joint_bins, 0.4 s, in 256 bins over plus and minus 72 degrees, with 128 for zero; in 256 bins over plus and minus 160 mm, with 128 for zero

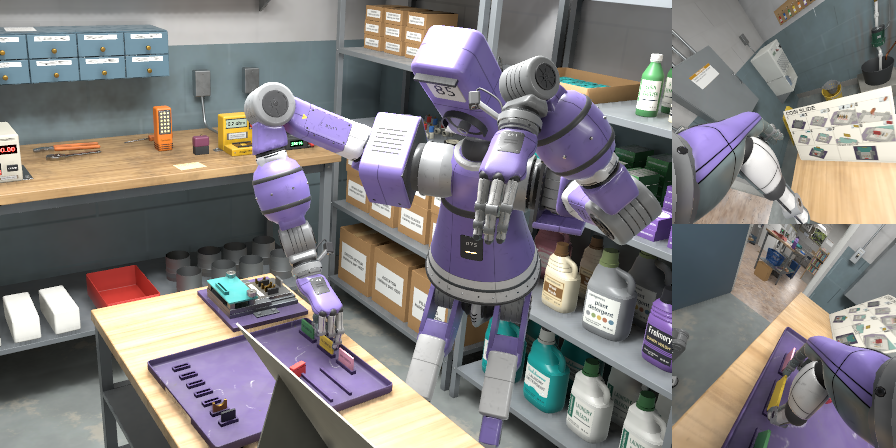R joints -16 133 -15 134 106 17 -29, 322 -237 41, 0 1 -100, 56 83 1, 32, tips 15 15 124, 15 80 126, 6 44 74, -10 40 66. L joints 126 25 -47 84 59 -114 43, 569 123 454, 0 0 -100, -100 0 0, 96, tips 15 12 123, 21 -106 124, 4 -106 125, -13 -107 122. Torso joints 413. Base. Camera 1639 302 834, -87 -35 -35, -39 92 4

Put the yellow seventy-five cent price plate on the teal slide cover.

128 128 128 128 128 128 128 36 129 141 126 129 115 126 128 128 126 128 128 126 128 128 128 128 128 128 128 255 128 128 128 128 128 128 128 128 128 128 128 128 128 128 128 128
